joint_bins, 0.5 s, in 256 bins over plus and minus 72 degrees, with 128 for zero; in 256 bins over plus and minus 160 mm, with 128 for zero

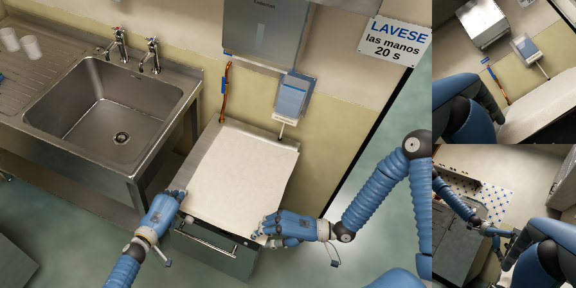R joints 120 19 20 138 -55 64 -19, 453 47 9, 23 65 -72, 46 58 67, 24, tips 26 40 198, 28 110 200, 11 70 119, -18 65 106. L joints 83 73 74 104 -141 16 39, 717 297 -2, 49 -49 -72, -51 51 -69, 39, tips 26 -30 198, 27 -119 200, 11 -70 119, -18 -64 106. Torso joints 13. Camera 29 428 1335, 56 -23 -80, -35 -94 2

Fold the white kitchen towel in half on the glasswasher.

129 129 128 129 128 128 128 26 128 131 128 128 124 128 128 128 129 128 128 128 131 130 126 130 126 128 131 39 129 122 127 128 133 127 128 129 122 128 127 123 128
